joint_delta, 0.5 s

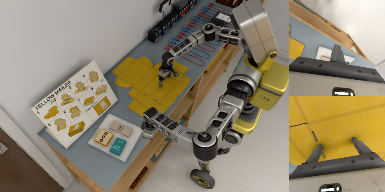R joints 82 4 -107 66 89 -71 67, 488 10 15, 2 0 -100, 6 100 0, 96. L joints -6 101 -13 110 94 -68 34, 336 451 101, 1 0 -100, -27 96 0, 0. Torso joints 470. Base. Camera 70 925 1184, 32 -50 -80, -85 -53 0

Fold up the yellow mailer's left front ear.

R483499493495499513499501 L657374379501452432532500 B500500500
